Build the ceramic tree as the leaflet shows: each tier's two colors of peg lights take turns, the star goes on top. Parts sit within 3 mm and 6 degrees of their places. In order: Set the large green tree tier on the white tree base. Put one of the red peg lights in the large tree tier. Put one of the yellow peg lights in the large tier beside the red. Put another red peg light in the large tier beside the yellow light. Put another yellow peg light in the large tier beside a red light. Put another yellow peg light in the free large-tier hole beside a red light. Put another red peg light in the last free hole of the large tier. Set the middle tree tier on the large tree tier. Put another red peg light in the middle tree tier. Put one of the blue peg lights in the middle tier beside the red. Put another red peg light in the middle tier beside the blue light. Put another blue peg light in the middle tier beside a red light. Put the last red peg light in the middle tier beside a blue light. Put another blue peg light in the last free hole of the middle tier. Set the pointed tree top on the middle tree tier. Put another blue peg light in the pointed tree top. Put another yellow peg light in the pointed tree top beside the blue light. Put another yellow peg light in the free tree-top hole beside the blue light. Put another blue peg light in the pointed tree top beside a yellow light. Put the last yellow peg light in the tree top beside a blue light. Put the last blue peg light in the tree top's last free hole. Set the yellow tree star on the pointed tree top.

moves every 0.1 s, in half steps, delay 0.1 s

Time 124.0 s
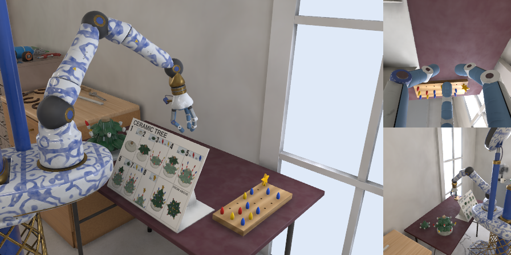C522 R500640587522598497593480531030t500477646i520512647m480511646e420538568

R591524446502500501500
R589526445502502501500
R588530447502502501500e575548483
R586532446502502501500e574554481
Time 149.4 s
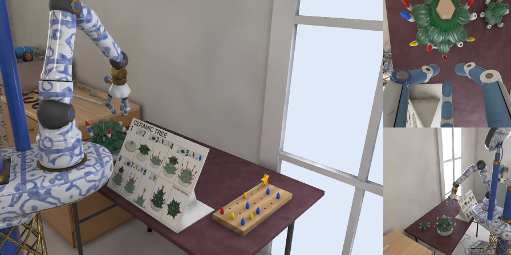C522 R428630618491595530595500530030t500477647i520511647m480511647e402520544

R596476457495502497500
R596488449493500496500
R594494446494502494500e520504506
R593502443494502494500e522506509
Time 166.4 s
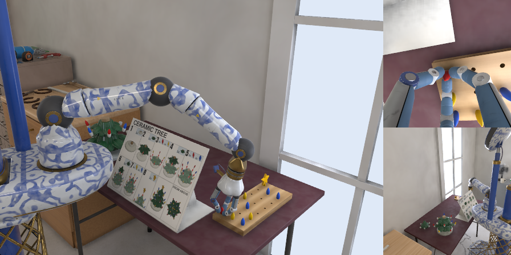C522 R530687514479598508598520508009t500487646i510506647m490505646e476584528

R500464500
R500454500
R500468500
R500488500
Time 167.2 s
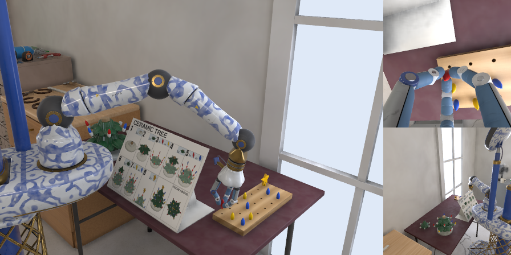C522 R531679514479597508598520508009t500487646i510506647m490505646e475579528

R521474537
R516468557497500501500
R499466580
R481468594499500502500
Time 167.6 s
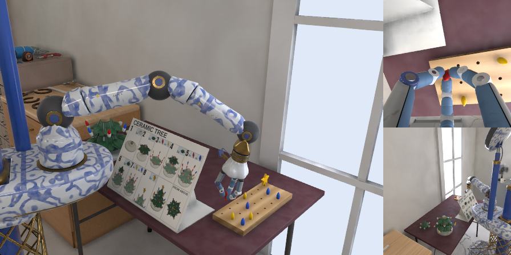C522 R534673524479597507597521507009t500487646i510506647m490505646e474578534

R465472596498500503500
R454476594497500505500e465464566
R448478593496500502500e462464568
R445480591496500502500
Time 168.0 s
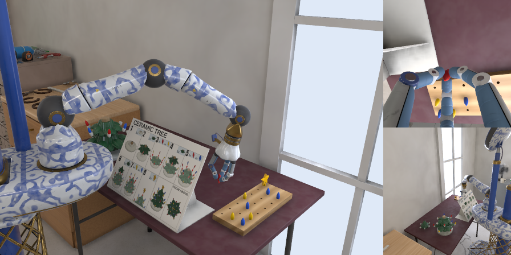C522 R527668542477597505597523507009t500487646i510506647m490505646e469572544

R442480588497500505500
R440482587497500505500
R437484588497500505500
R435484587497500505500
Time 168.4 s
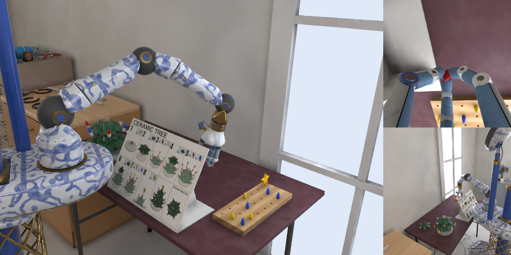C522 R515664562475597502597525506009t500487646i510506647m490505646e459564556

R435484584495500504500e453480548
R433484583495500504500e451484547
R431484582497500505500
R430486581497500505500
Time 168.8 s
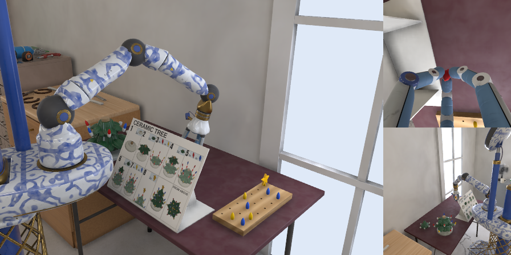C522 R500660581472596499596528506009t500487646i510506647m490505646e448559567

R430486581495500504500i490493494m510493494
R430486581495500504500
R430488581497500505500
R428488580497500505500
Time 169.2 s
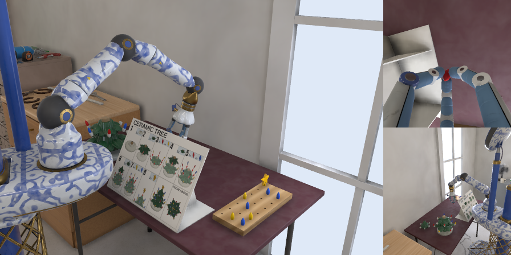C522 R484657598470595496595530505009t500487646i510506647m489505646e438557574

R426488579497500505500e456504532
R426486579497500505500
R427488577495500504500
R426490576
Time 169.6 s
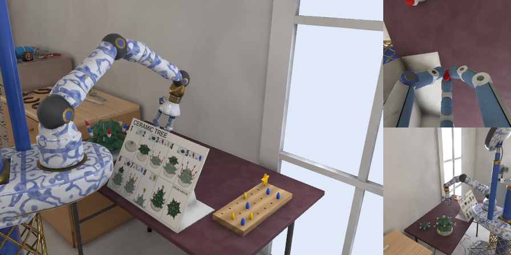C522 R468654616466594493594534504009t500487646i510506647m489505646e429558580

R425490578498500503500
R423488577497500505500
R426490576
R423492577498500503500
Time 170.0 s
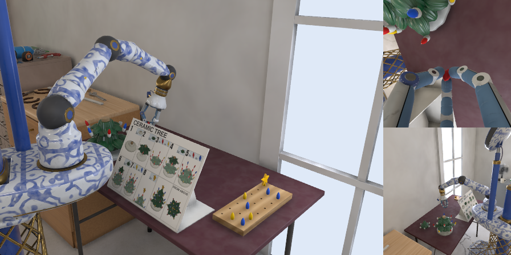C522 R451652632464593490593536503009t500487646i510506647m489505646e422561586

R421492576498500503500
R424494575498500503500e473544528
R423496572498500503500
R426500569
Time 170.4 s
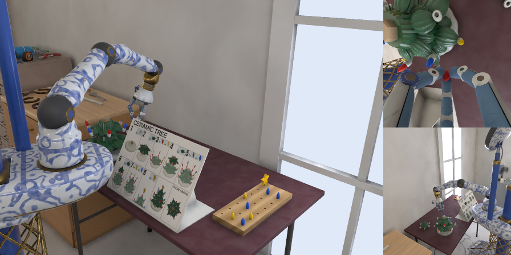C522 R434650649462592487592538502009t500487646i510506647m489505646e416568591

R438502558501502503500
R452504546
R468506532
R478506519499500502500
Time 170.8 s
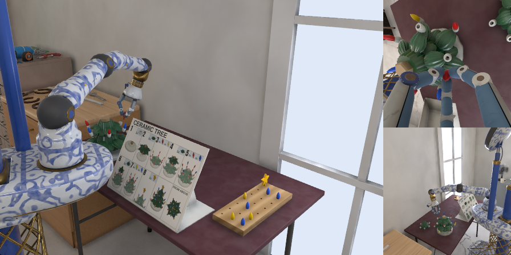C522 R420650661461591487592539501009t500487646i510506647m489505646e413580596

hold
R499500502
R500500500502500501500
R500500500
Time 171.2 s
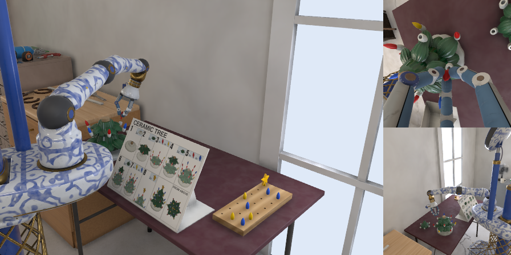C522 R417651664461591486592540501009t500487646i510506647m489505646e414585597

hold
hold
R499506497498500499500
R498512496498500496500
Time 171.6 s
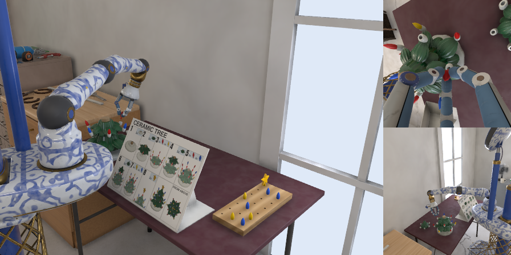C522 R417652664461591486592540501009t500487646i510506647m489505646e414585597

R498514496
R496514495
R497516493
R498516496
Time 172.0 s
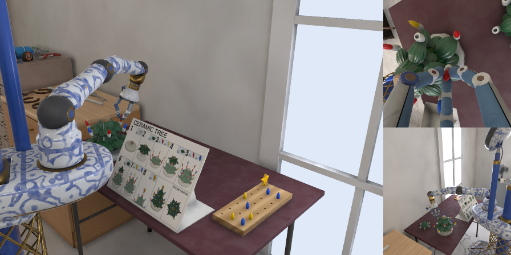C522 R416655663462591485592539501009t500487646i510506647m489505646e412584597

hold
hold
hold
R498498499500498500500t500505498i495497497m505497497
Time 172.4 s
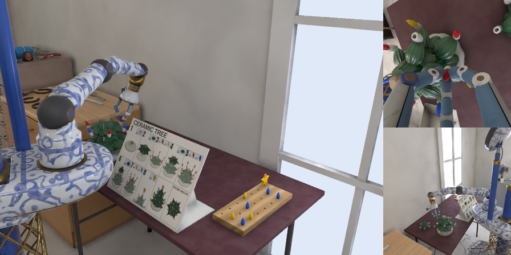C522 R416657663462591485592539501009t500487646i510506647m489505646e412584597

Rt500501500i499500500m501500500
R500498500t500499500i501500500m499500500
Rt500498500i501501500m498501500
R502496501t500498499i502501499
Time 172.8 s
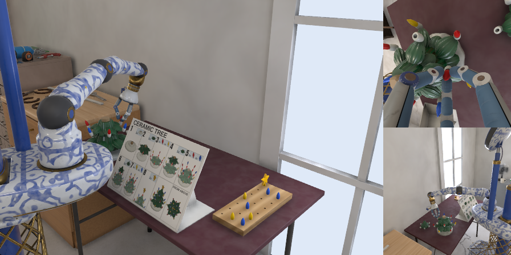C522 R416656663462591485592539502012t500485647i512507647m488506647e412584597

R502494501t500497499i502501499m498501499
R503488502t500492500i508505500m493504500
R503480502t500493500m493505500
R504468505
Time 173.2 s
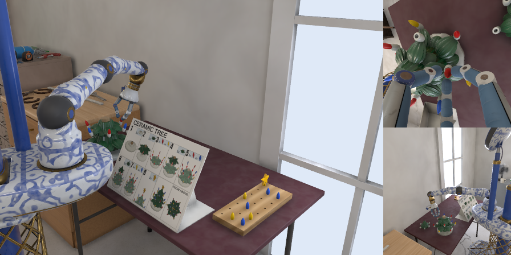C522 R416654663462591485592539502024t500478646i517510647m483509646e412585597

R508460503t500499500
R521464485
R537470464
R554480442501498498500
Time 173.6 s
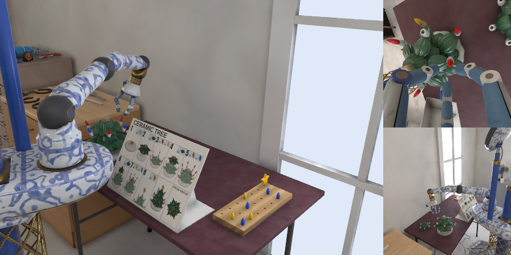C522 R420647661462591485592539502030t500477646i520512647m480511646e414582596

R565490427502498494500e493418474
R571496422502498494500e497432472
R574500421502498494500
R574504421502498494500
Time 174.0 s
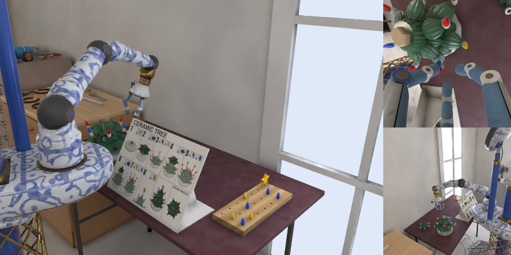C522 R436645644466593487594535503030t500477646i520512647m480511646e414562589

R573506423502498494500
R573508423503498492500
R573508423503498492500
R571508422503496492500
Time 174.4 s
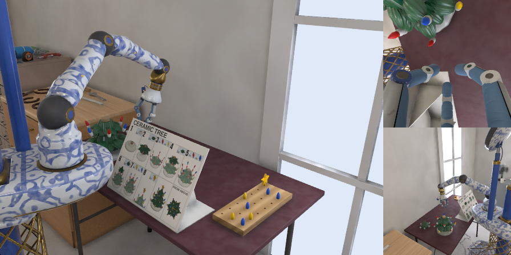C522 R453647627470595489595531505030t500477646i520512647m480511646e418554583

R571510422503496492500e518484483
R573512423501498491500e521488482
R571512425501498491500e527490479
R573512423503498492500e530492479
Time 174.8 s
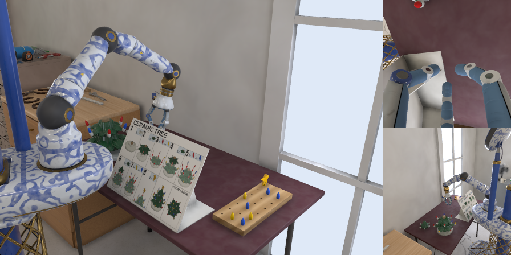C522 R467650613475596490596526508030t500477646i520512647m480511646e422551579

R570512423503498492500
R570514423503498492500
R571514422503496492500
R573516423503496492500
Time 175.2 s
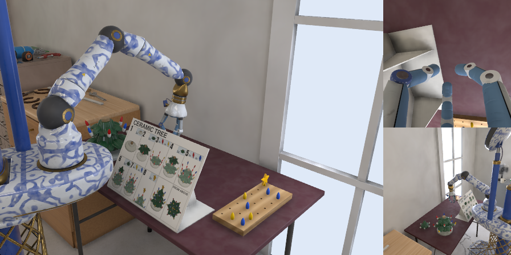C522 R483653596481598492597520510030t500477646i520512647m480511646e429550574

R571516425504498490500
R570516423504498490500
R570516423504498490500
R570518423501498491500e541516476
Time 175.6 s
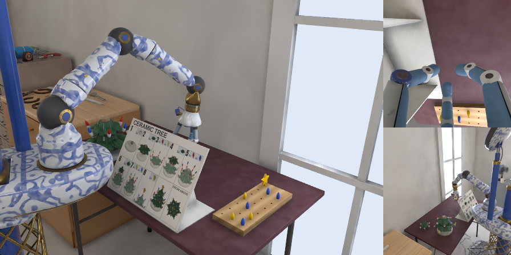C522 R499656579487599495598514512030t500477646i520512647m480511646e439551568

R571520425501498491500e541520476
R570520426503498492500e545522470
R570520423503496492500e549522464
R570522423503496492500e548526462
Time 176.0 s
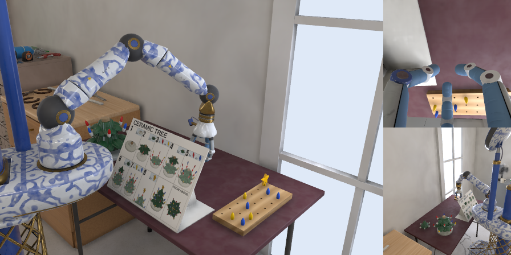C522 R515661563492600496599508514030t500477646i520512647m480511646e449555562

R570522426504498490500e547530459
R569524425503498492500
R570524423503498492500
R570526426503498492500
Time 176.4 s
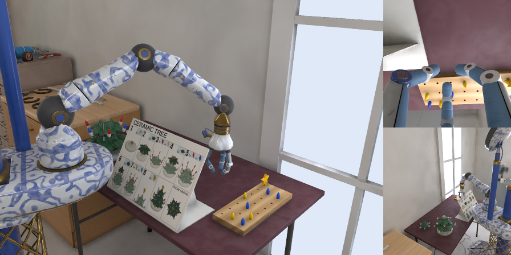C522 R532667544498600498599502516030t500477646i520512647m480511646e463564550

R569528428503498492500
R567532429
R562534433502500494500
R551534445
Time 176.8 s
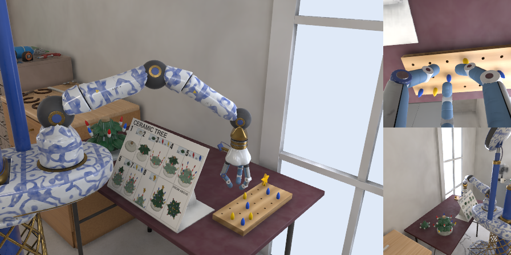C522 R547673529502600500598498517030t500477646i520512647m480511646e473577537

R540530459500498496500
R525526476
R512520489502500497500
R503512495
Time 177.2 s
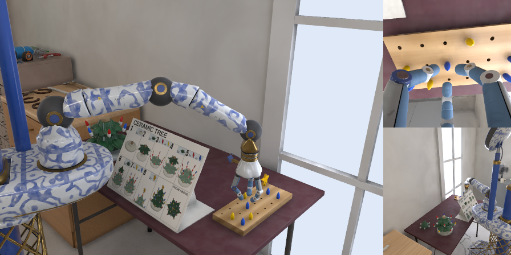C522 R553679523503600500598497518030t500477646i520512647m480511646e476586531

hold
hold
hold
hold
R501516503t500502500i497498499m502499500
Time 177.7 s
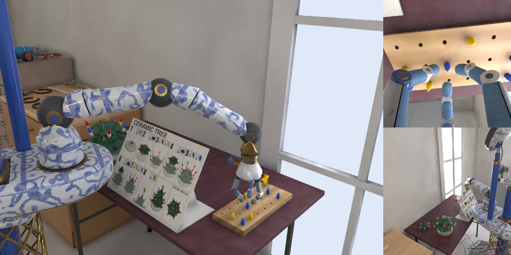C522 R553680522504600501598496518030t500477646i520512647m480511646e476586531

R501534503t500505500i495497499m504498500
R501536503
R499526502500502500500t500505500i496497500m504498500
R500514500t500505500i497498500m504498500
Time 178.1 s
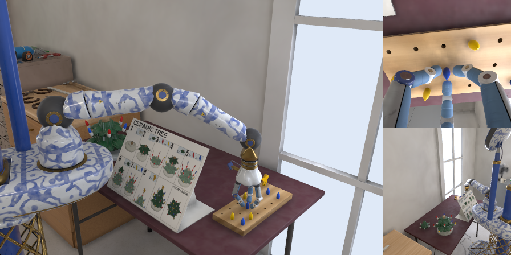C522 R554686523504600501598496518021t500482646i516509646m483510646e477590530

Ri497498500m504498500
Rt500505500i496498500m504498500
Rt500505500i496498500m504497500
Rt500505500i496498500m504497500
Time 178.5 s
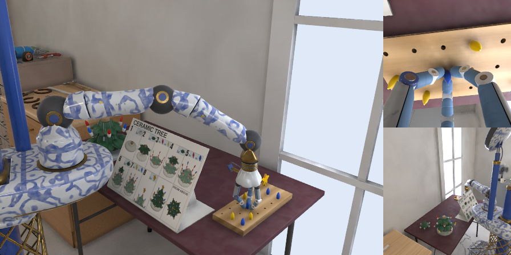C522 R554687523504600501598496517012t500487647i512507646m487508647e477592530

R500498500t500501499i499499499m501499499
R500492500t500504498i495497497m505497497
R500482500t500507495i491494494m509494494
R500464500t500509496i489494494m511493494
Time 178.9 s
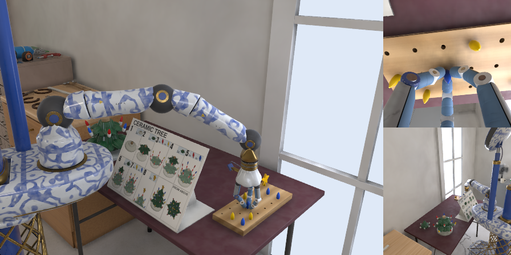C522 R554686523504600501598496517010t500488647i511507646m488507647e477591530

R500452500499500502500t500508496
R500454500498500503500i490495495m510494494
R500464500500500504500
R500474500500500504500
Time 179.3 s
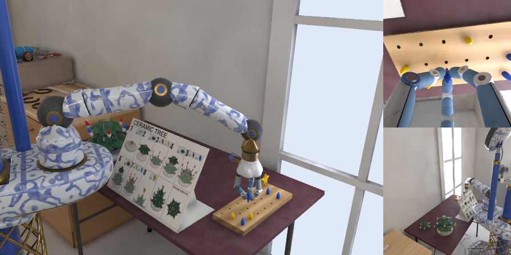C522 R554677523503600500598497517009t500488646i511506646m489507646e476586531

R500484500500500504500
R500492500
hold
hold
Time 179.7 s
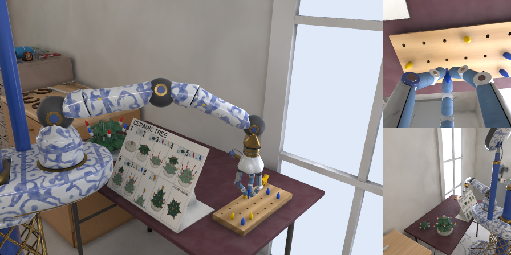C522 R554674523501600500599499517009t500488646i511506646m489507646e476586530

hold
B499502500
B498508500
B496517500
B494526500
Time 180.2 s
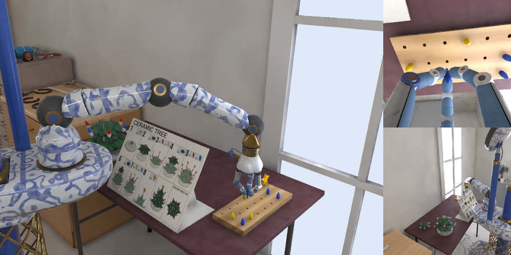C522 R552674524501600500599499517009t500488646i511506646m489507646e475586531

B492533500
B491539501
B490544501
B489546500
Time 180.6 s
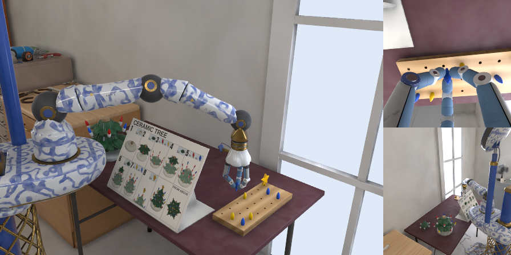C522 R543674537501600500598499517009t500488646i511506646m489507646e467586542

B488547500
B489546500
B490543500
B491539501
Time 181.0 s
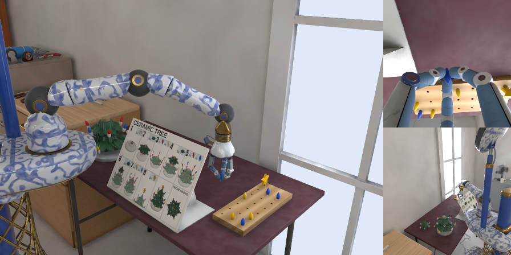C522 R529674556501600500598499517009t500488646i511506646m489507646e452586563

B492533501
B494526500
B496517500
B498508500
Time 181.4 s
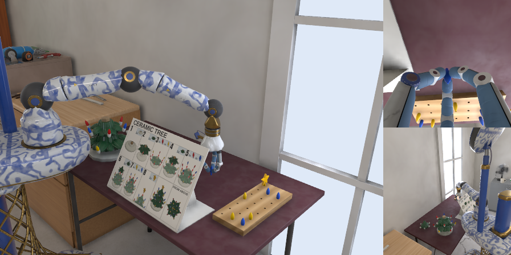C522 R522674566501600500598499517009t500488646i511506646m489507646e444586573

hold
hold
hold
hold
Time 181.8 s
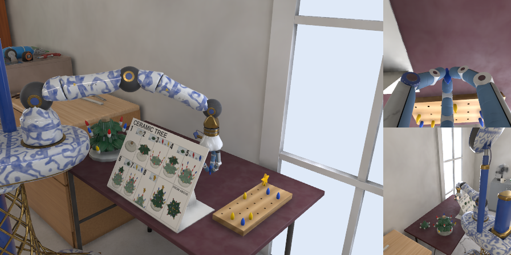C522 R521674566501600500598499517009t500488646i511506646m489507646e444586573

R492488505
R485478512
R469470526498500499500
R453468536
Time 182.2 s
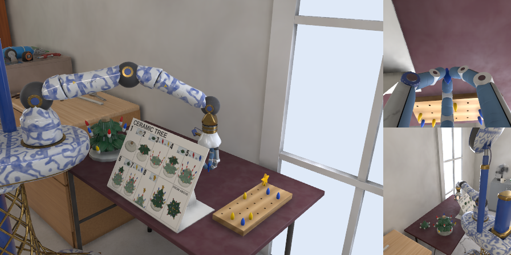C522 R518670569501600500598499517009t500488646i511506646m489507646e442578577

R437462550496500500500
R425460559494500498500
R419462564494500498500
R418464566496500500500
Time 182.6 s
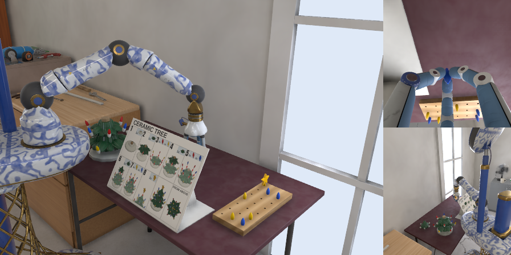C522 R505663579503600497598497518009t500488646i511506646m489507646e433564586

R418466566496500500500
R418468566493500500500
R417470568491500499500e425456554
R418472569492500497500e423462550
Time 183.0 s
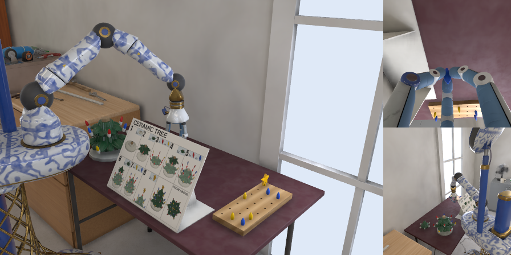C522 R487656593505600493598497518009t500488646i511506646m489507646e418550597

R418472569494500498500
R417474568493500500500
R418474566492500497500
R417476568492500497500t500508496i491494495m509494495
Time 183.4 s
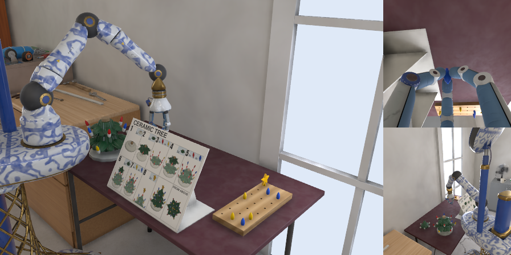C522 R468650608507599488598495518009t500488646i511506646m489507646e401541606

R417478568492500497500
R417480568492500497500
R417482568492500497500
R417482568494500498500e429498521
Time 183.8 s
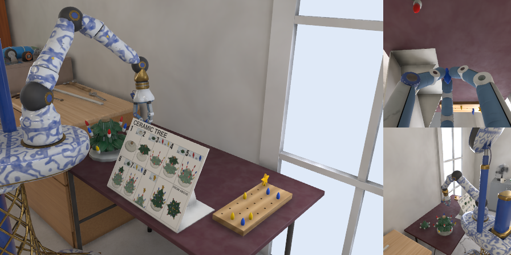C522 R447645624510598482598493519009t500488646i511506646m489507646e380536611

R417484568493500500500e433502519
R417486568492500497500
R417488568492500497500
R415490569494500498500
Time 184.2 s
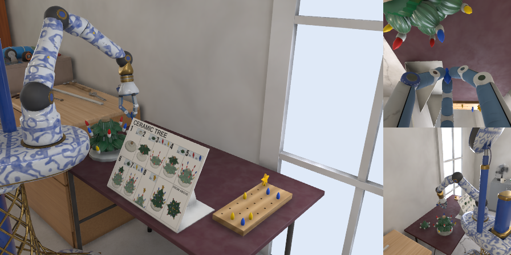C522 R431642637512597477598492519009t500488646i511506646m489507646e369536614

R415494569494500498500
R415496569494500498500
R415500567496500500500
R415506567497500498500e454528523
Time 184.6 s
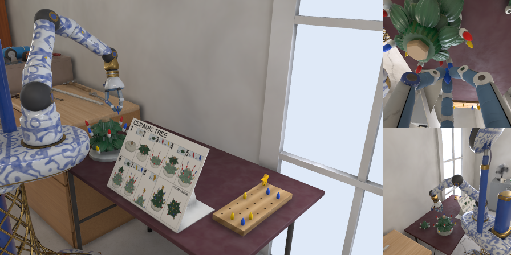C522 R412641652514595473598491519009t500488646i511506646m489507646e357539617

R419516564497500498500e456536529
R425526561496500500500
R444534547
R461540532500500500500
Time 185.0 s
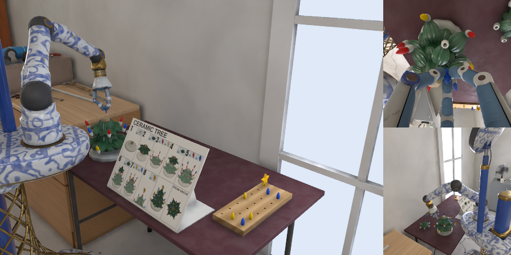C522 R394646666515594469598491520009t500488646i511506646m489507646e347548625

R479536515500500500500
R491526506500500500500
R499512502
hold
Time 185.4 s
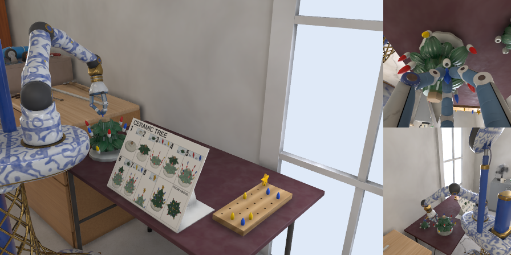C522 R391652669516594469598490520009t500488646i511506646m489507646e346552627

R501500498
hold
hold
hold
R500506496501500498500t500509495i491496495
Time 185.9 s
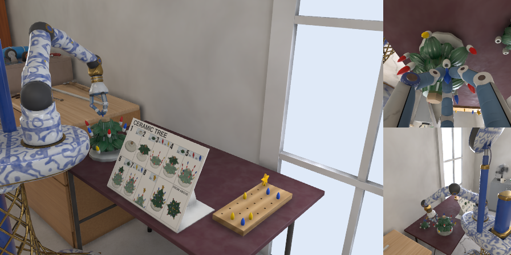C522 R391652668515594469598491520009t500488646i511506646m489507646e346552627

R502514494504500498500
R502516494
R503516492
R504516493
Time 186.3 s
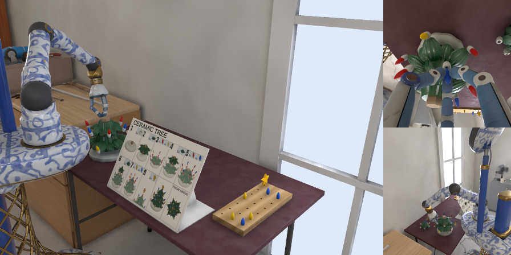C522 R391655667516594471598489519008t500489646i511507646m489507646e346552627

R503516495
hold
hold
hold
